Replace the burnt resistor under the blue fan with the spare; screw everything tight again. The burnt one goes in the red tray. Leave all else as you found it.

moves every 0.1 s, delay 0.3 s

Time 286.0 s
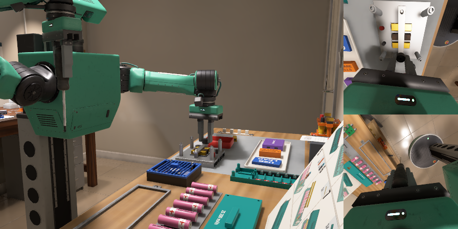C509 R436506428500600500429500570029e359478384 L529566507500600501411500545024e539523599

L499499501500440500500
L499499501500441501500
L499499501499440500500
L499499501499440500500e499503500
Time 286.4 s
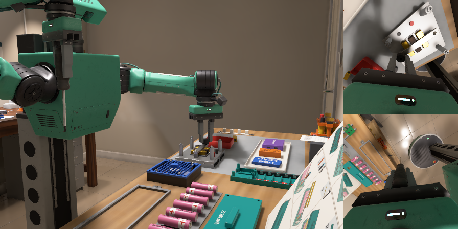C509 R436506428500600500429500570029e359479384 L529566507500600500409500458024e538524599

L499499501499441501500
L499499501499441501500
L499499501499440500500
L499499501499440500500e500503500
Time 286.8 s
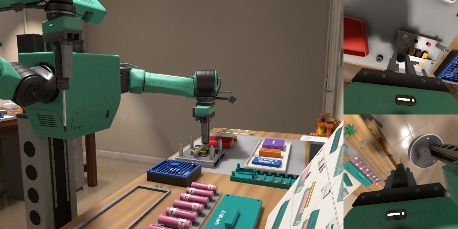C509 R436505428500600500429500570029e359478384 L529566507500600500487500401024e538526599

L499499501499445500511
L499499501499466500500
L499499501499488500500
hold
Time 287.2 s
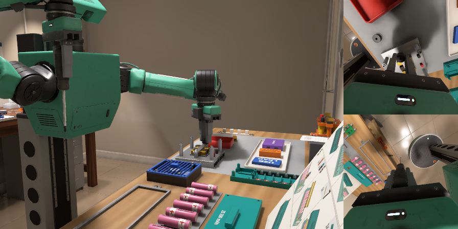C509 R436506428500600500429500570029e359478384 L529566507500600500561500421024e538528598

L500500501500504500500
L500500501500525500500
L499499501500547500500
L499499501500557500500
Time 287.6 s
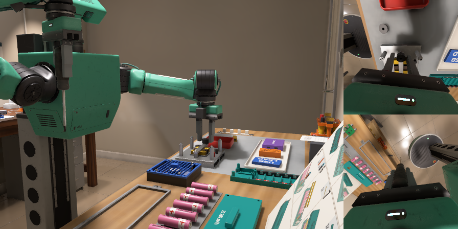C509 R436506428500600500429500570029e359479384 L529566507500600500582500443035e538529598

L500499501500559500500e501493501
L500499501500560500500
L500499501500560500500
L499499501500559500500
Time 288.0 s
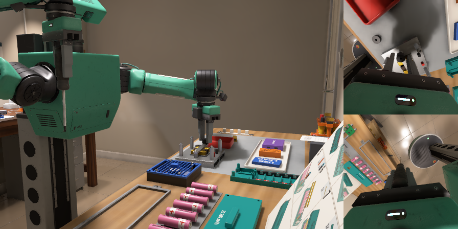C509 R436506428500600500429500570029e359479384 L529566507500600500537500407035e538528598

L499499501499559500500e501494502
L499499501499560500500
L500499501500559499500
L500499501500559499500
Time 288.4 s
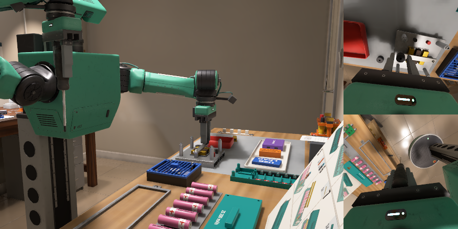C509 R436506428500600500429500570029e359479384 L529566507500600500441500419035e538525599

L499499501500559500500
L499499502500559500500e500496499
L500499501500559500500
L500499501500560500500
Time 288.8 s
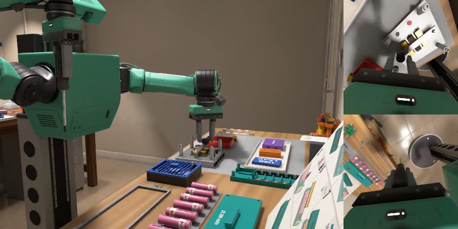C509 R436506428500600500429500570029e359479384 L529566507500600500400500496035e538524599

L499500501500559500500e501495501
L499499501499559499500
L500499501499559499500
L500499501500560500500
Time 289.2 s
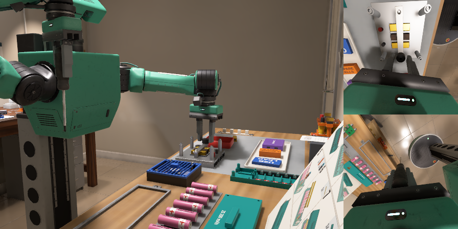C509 R436506428500600500429500570029e359478384 L529566507499600500426499567035e538523599

L499499501500559500500
L499499501500560500500e500497499
L500499501500560499500
L500500501500559499500
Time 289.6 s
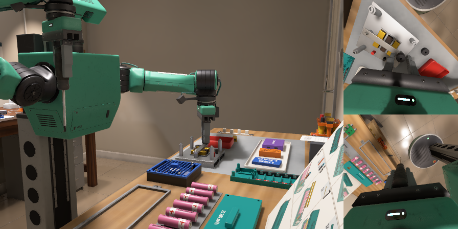C509 R436506428500600500429500570029e359479384 L529566507500600500506500600035e539521599

L499500501500555500500
L499499501500535500500
L500499501499512500500
hold
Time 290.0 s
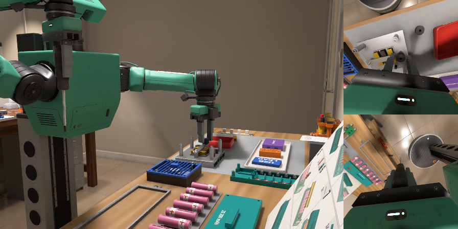C509 R436506428500600500429500570029e359478384 L529566507500600500587499549035e539520599

L499499501500500500500
L499499501
hold
L500499501500500500465
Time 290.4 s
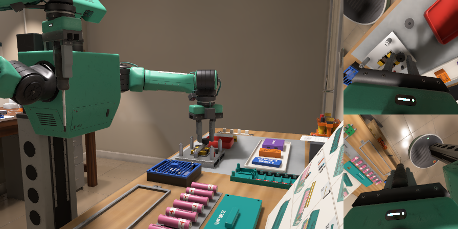C509 R436506428500600500429500570029e359478384 L530566507500600500596500529035e539520600

hold
hold
hold
L499500501500496500500e501496500
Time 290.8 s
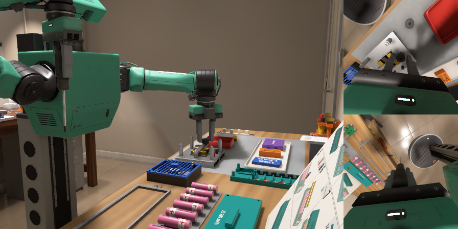C509 R436506428500600500429500570029e359478384 L529566507500600500596500529024e539520599

L499500501500475500500
L499500501500453500500
L499500501500442500500
L499499501499441500500
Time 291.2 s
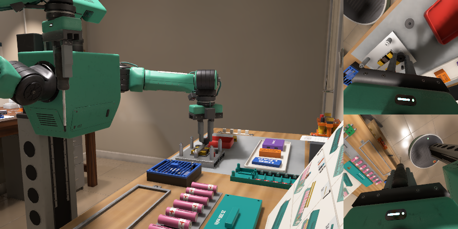C509 R436506428500600500429500570029e359479384 L529566507500600500595500531022e539519599

L499499501499440500500
L499499501500440501500e499503499
L499500501500441501500
L499500501499441500500e500500501
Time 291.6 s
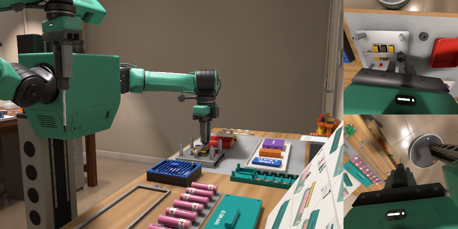C509 R436506428500600500429500570029e359479384 L530566507501600500545500590022e539521599

L499500501500441500500
L499500501500440500500
L499500501499440500500
L499500501499440500500
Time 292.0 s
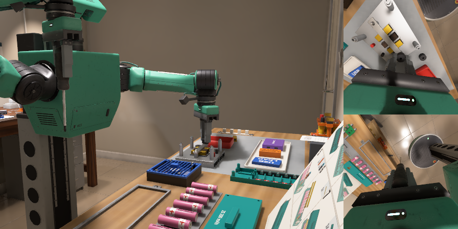C509 R436506428500600500429500570029e359479384 L530566507500600500448500586022e539522599

L499500501500441500500e500502500
L499500501499441500500
L499500501499441500500
L499500501500441500500
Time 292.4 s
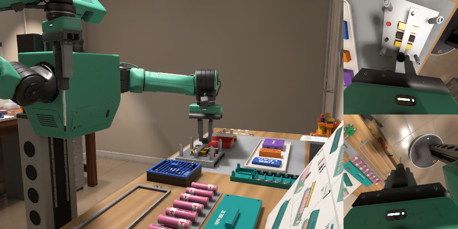C509 R436506428500600500429500570029e359478384 L529566507500600501403500523022e538523599

L499500501500440500500
L499500501500440500500e500502500
L500500501500441500500
L500500501500441500500
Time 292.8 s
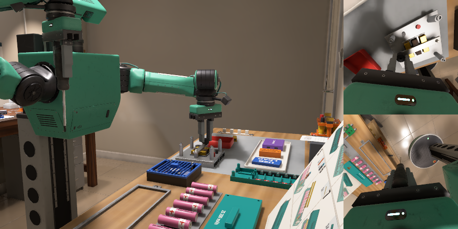C509 R436506428500600500429500570029e359479384 L529566507500600500428500431022e538526599

L500500501499440500500
L500500501499440500500
L500500501500441500500e499504498
L500500501500445500513
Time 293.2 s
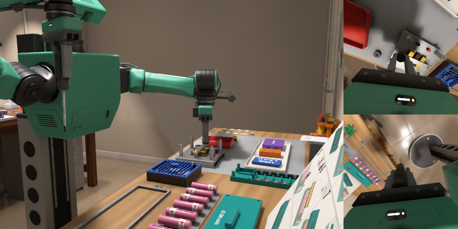C509 R436506428500600500429500570029e359479384 L529566507500600500498500400022e538526598

L500500501499465500500
L499499501500488500500
L499498501500498500500
L499499501500504500500
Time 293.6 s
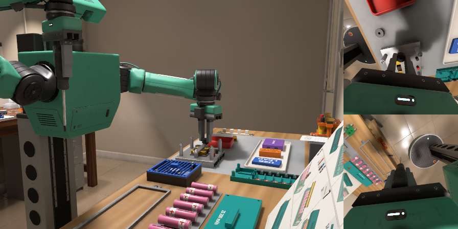C509 R436506428500600500429500570029e359478384 L529566507500600500580500439035e538529598

L500499502500525500500
L500499501500547500500e501495500
L500499501499558500500
L499499501499560500500
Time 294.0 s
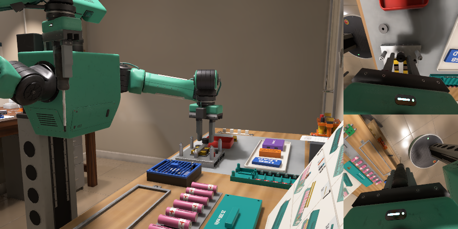C509 R436506428500600500429500570029e359478384 L529566507500600500578500438035e538529598

L499499501500559500500e501495499
L499499501500559499500
L500499501500559499500
L500500501500560500500e501494501
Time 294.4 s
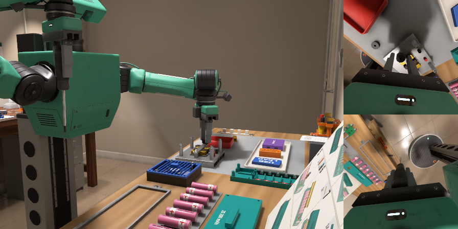C509 R436506428500600500429500570029e359478384 L529566507500600500504500400035e538526599

L500500501500559500500
L499499501500559500500
L499499501500560500500
L499499501500559500500
